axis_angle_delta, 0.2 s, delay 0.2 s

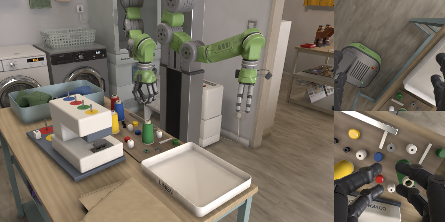R 301 237 955, 0 -1 -100, -38 92 -1, 18, tips 18 -17 147, 18 17 147, -18 17 147, -18 -17 147. L 47 587 998, 0 0 -100, 84 55 0, 126, tips 18 74 147, 18 -74 147, -18 -74 147, -18 74 147. Base. Camera 982 1244 1422, -58 -72 -39, -78 62 1

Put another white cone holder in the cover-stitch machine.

right position: -3.5 5.4 -7.5; rotation: 0.12 -0.01 -0.99 6.1; thumb: 0.0 0.0 0.0; index: 0.0 0.0 0.0; middle: 0.0 0.1 0.0; ring: 0.0 0.0 0.0
left position: 0.0 0.0 0.0; rotation: -0.38 -0.92 0.10 0.1
base: 0.0 0.0 0.0
